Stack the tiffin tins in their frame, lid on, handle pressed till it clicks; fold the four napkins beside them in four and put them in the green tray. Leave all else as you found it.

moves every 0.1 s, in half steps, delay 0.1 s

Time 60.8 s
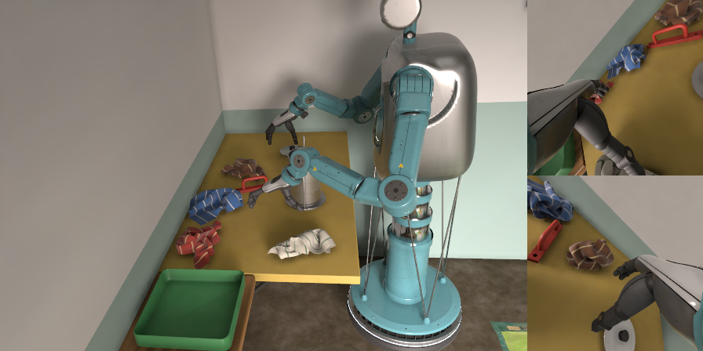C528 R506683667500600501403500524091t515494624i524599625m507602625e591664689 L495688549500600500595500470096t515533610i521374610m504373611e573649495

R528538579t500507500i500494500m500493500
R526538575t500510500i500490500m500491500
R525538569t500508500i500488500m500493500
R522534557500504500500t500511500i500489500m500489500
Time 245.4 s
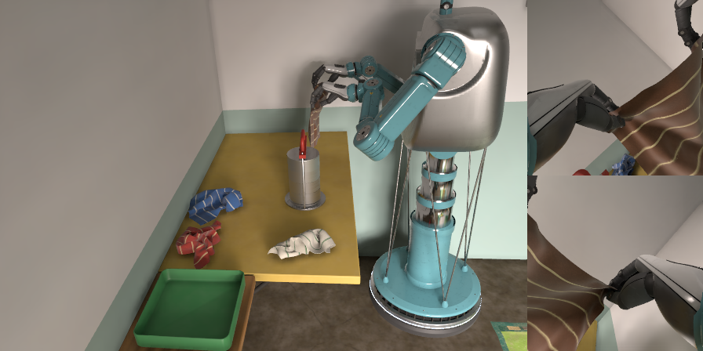C528 R544637695430571506429430506000t515543623i522552625m505553624e656658700 L537637642433571523566571476000t514461625i521451625m504452626e571637554

hold
hold
hold
hold
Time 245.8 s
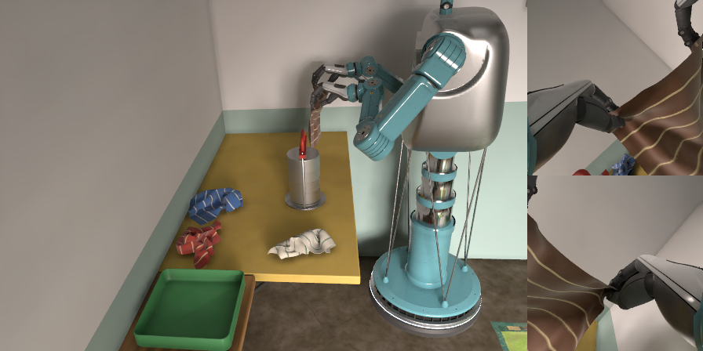C528 R544637695430571506429430506000t515543623i522552625m505553624e656658700 L537637642433571523566571476000t514461625i521451625m504452626e571637554

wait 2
B496499500
B486497500
B476496500
R506498499499500503500 B474496500
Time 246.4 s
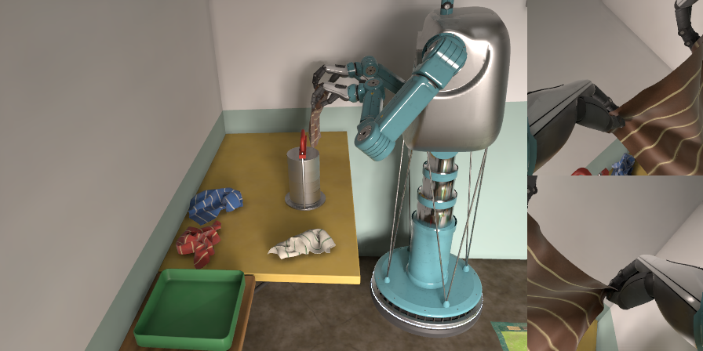C528 R546637695430571506429430506000t515543623i522552625m505553624e659658699 L539638641433571523567571476000t514461625i521451625m504452626e574637554

B484497500
hold
hold
hold
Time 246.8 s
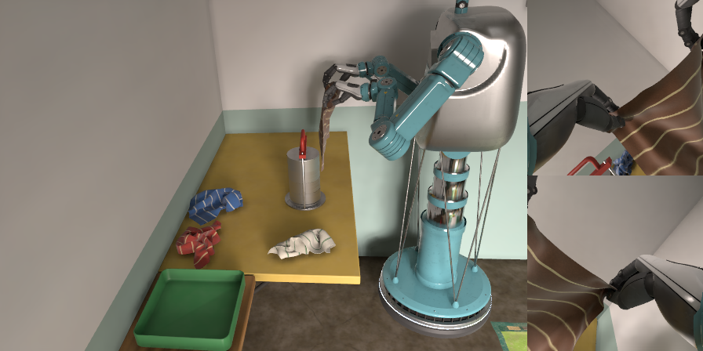C528 R555637694429570506430429506000t515543623i522552625m505553624e667658698 L548637640433570523566571476000t514461625i521451625m504452626e581637553

hold
hold
hold
hold
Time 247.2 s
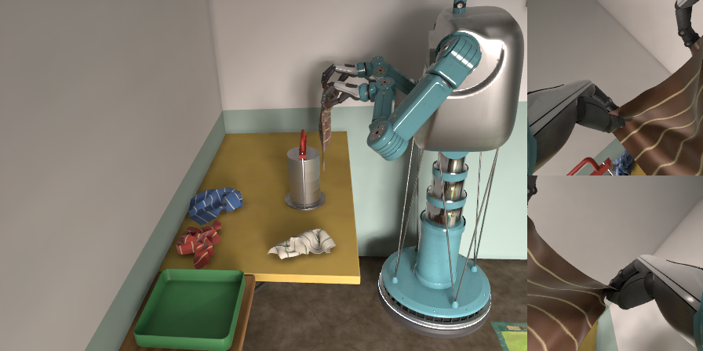C528 R554637694429570506430429506000t515543623i522552625m505553624e666658698 L547637640433570523566571476000t514461625i521451625m504452626e581637553

hold
hold
hold
hold
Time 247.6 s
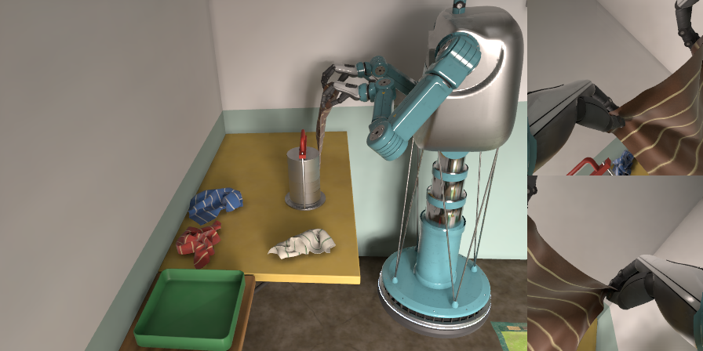C528 R554637694429571506430429506000t515543623i522552625m505553624e666658698 L547637640433570523566571476000t514461625i521451625m504452626e581637553

hold
hold
hold
hold
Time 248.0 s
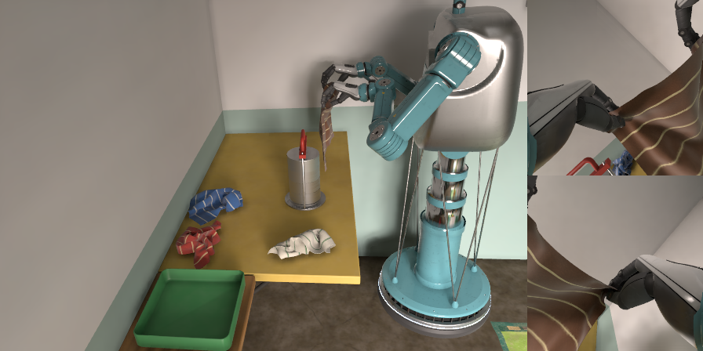C528 R554637694429571506430429506000t515543623i522552625m505553624e667658698 L547637640433571523566571476000t514461625i521451625m504452626e581637553

hold
hold
hold
R514502504501500509500 L513502495502500508500
